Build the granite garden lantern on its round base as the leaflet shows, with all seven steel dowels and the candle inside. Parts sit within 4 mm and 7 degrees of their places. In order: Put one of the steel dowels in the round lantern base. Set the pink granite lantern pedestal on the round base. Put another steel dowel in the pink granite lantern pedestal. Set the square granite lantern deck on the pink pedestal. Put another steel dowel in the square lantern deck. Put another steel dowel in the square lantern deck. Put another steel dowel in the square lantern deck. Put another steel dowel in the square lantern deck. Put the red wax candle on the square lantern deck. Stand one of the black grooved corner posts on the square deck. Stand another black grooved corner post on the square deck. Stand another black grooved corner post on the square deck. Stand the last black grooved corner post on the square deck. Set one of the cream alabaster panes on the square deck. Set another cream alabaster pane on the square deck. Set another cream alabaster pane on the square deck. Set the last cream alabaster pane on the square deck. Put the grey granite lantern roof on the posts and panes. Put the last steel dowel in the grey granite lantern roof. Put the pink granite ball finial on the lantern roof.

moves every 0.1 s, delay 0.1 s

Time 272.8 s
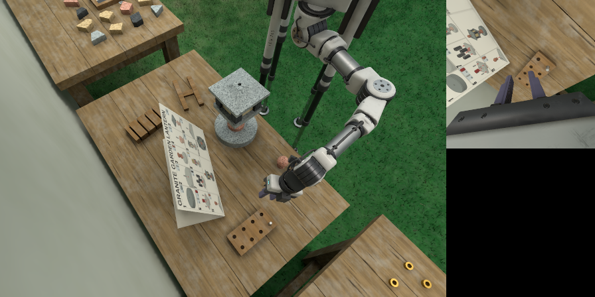C562 R539718311471596500596529493032e615659378

R523540468500500480500
R519544473500501484500
R513546480499501488500
R508540490499500493500
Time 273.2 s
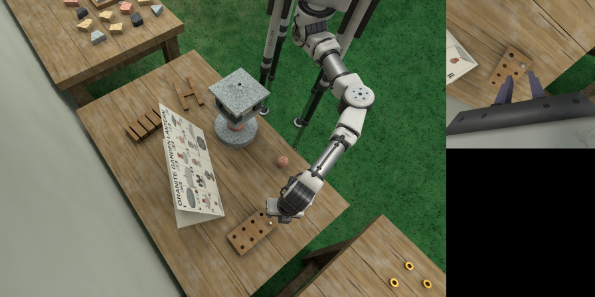C562 R548733300495600501600505492032e600664374

R502528495
R500515498e495504499
R499509500e498501499
hold
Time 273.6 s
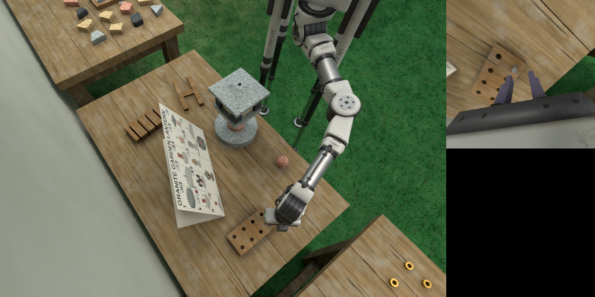C562 R549743298500600500600500492032e597667373

R500503501500500500500
hold
R500501500
hold
hold
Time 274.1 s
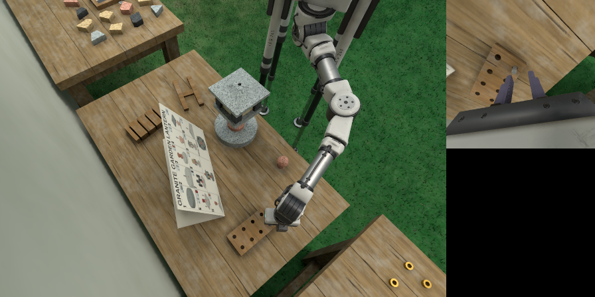C562 R549744298500600500600500492032e597668373

hold
R494507503
R488515505501501499500
R489520505
R496518501
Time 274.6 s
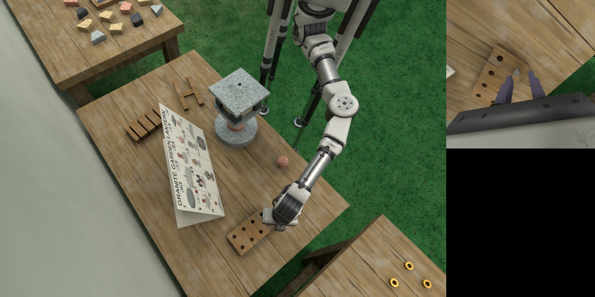C562 R546748299500600501600500491032e594670373

R500512500
R500507500
hold
R500502500
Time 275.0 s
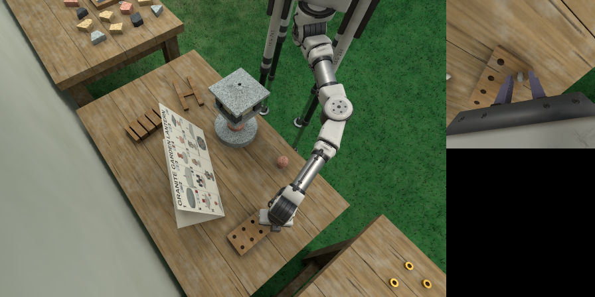C562 R545752299501600501600499491032e593673373

R500501500
hold
hold
hold
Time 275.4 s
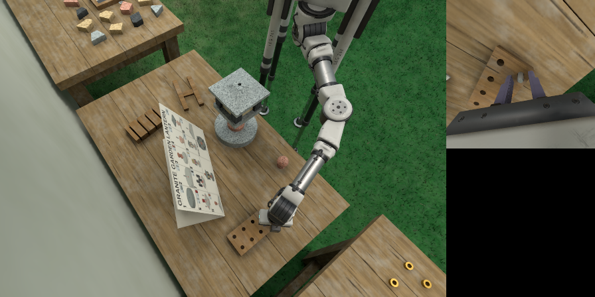C562 R545753299501600501600499491032e593673373

R500500500500500500468
hold
hold
hold
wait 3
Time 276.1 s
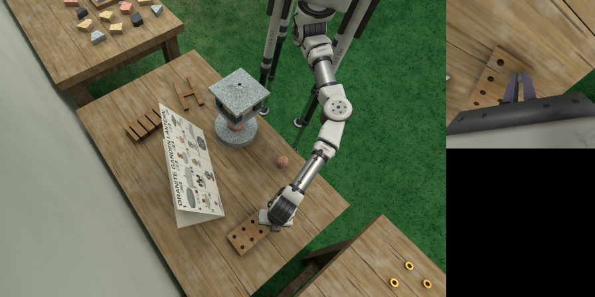C562 R545753299501600501600499491011e593673373

hold
R500494500
R500485500
R500471503
R498459508e513473500
R495453518
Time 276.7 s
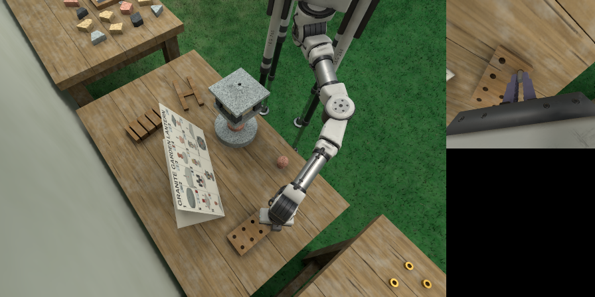C562 R545745300501600500600499491011e597667373

R492454529
R489460540
R487464545e525474508
R486466547e520473508
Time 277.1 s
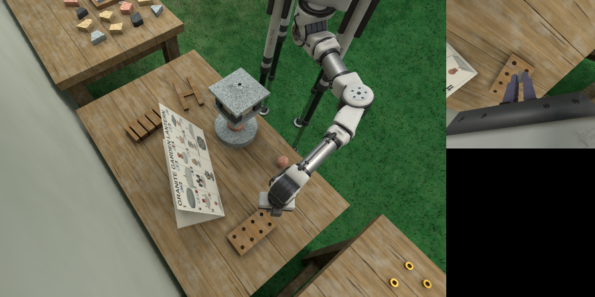C562 R542728312501600500600499491011e607656376

R486467548e516474508
R487468548e516477509
R487468548e512478508
R486468548e509478508
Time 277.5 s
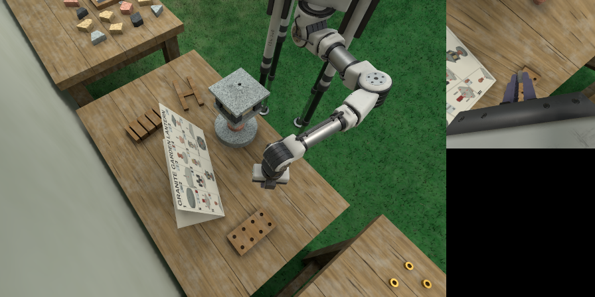C562 R537715331501600500600499491011e614646379

R486468548e507478508
R486468548e505478508
R486467548e501478507
R486467548e499478507
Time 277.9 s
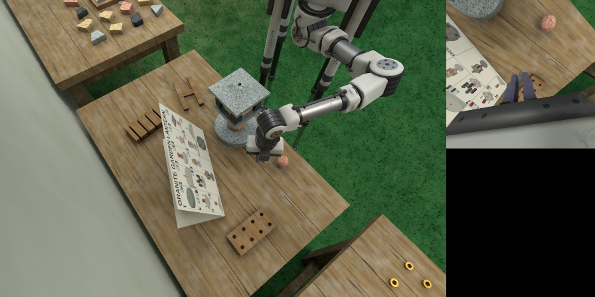C562 R531702350500600500600500491011e616636382

R486468548e498489503
R486468548e496496500
R486468547501500500500
R486467547
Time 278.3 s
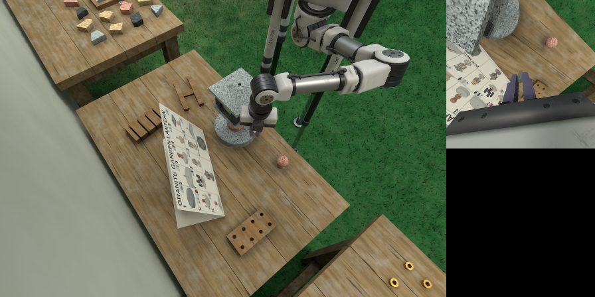C562 R526689369500600500600500491011e615632384

R486467548e487489499
R486468548e484495496
R486468548
R486468547
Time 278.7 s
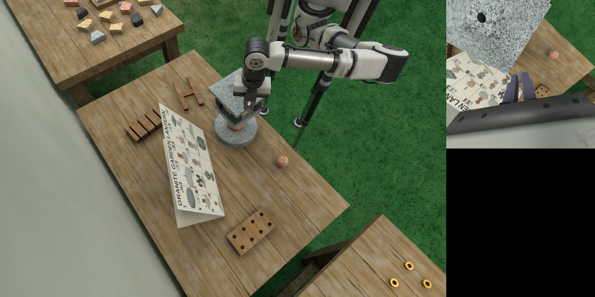C562 R521676387500600500600500492011e610628383

R486468548e476485499
R487478546e473494495
R488495542
R491510531
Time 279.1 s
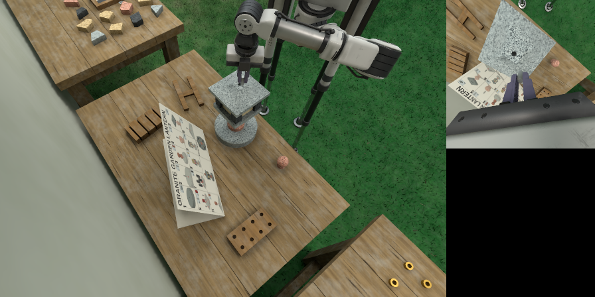C562 R515665406500600500600500492011e600624382

R495517517
R498515505
R500510500
R500505499
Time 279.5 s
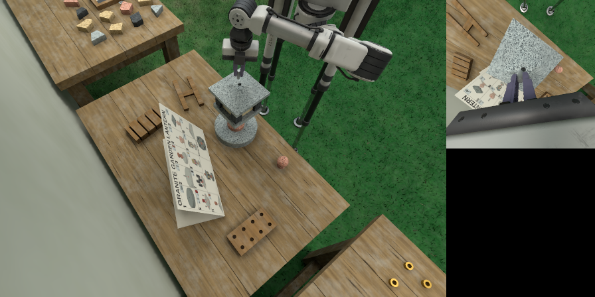C562 R514671412500600500600500492011e598625381

R500503500
hold
hold
hold
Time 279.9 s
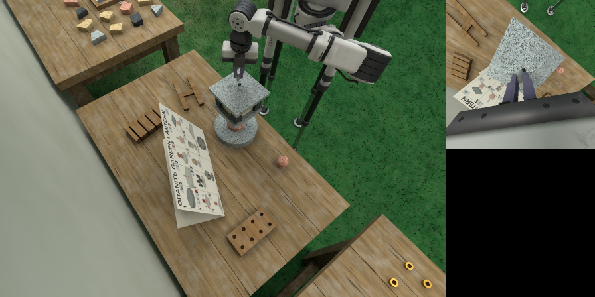C562 R513672412500600500600500492011e598626381

R501501499
R502502498
R503504497
R503504497500500499500
R502505498
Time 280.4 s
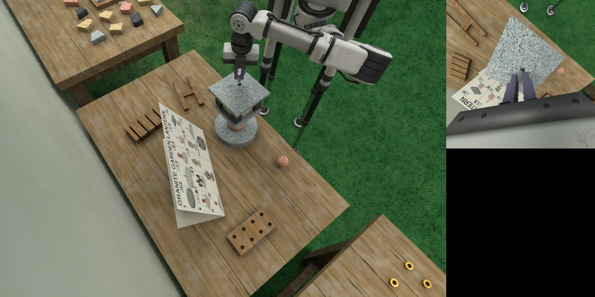C562 R514673411500600500600500492011e599627381

R501505498
R501506499e502500501
R501505499
R500505500
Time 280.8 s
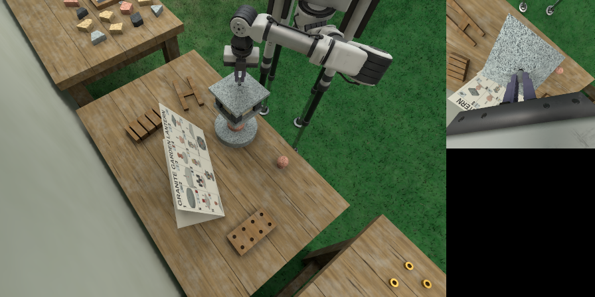C562 R515676411501600500600499492011e600627381

R499506500
R500506500
R500506500
R500506500
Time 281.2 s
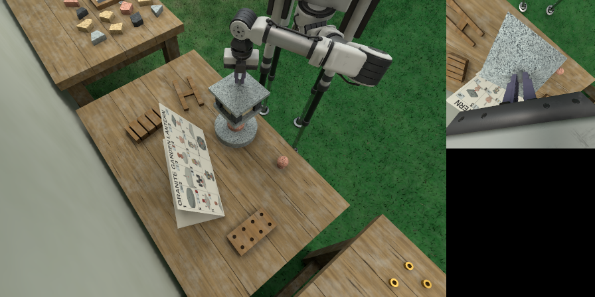C562 R515678411501600500600499492011e599628380

R500506500
R500506500
R500506500
R500505500
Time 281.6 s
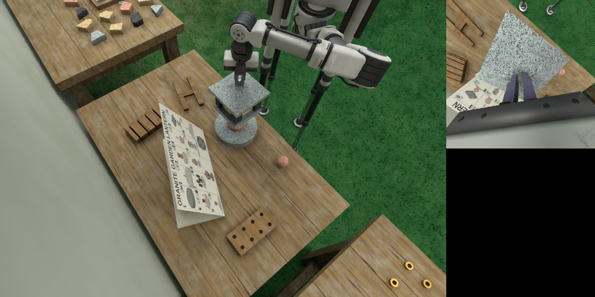C562 R515680411501600500600499492011e599629380

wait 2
R500500500500500500540
R500500500500500500540
R500500500500500500540
R500500500500500500540
R500500500500500500540
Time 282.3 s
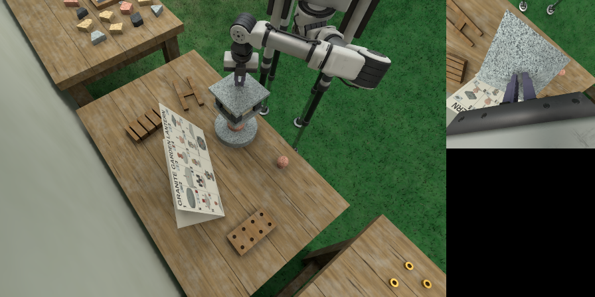C562 R515681411501600500600499492020e599630380

R500498500500500500540
R500491500500500500539
R501481499e501490504
R506472494e508489506
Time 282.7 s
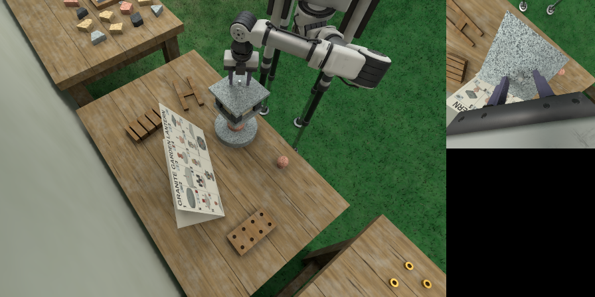C562 R515677411501600500600499492051e600628380

R514469486e517493507
R525482476e530505506
R533501468e540516506
R537517465e544526506
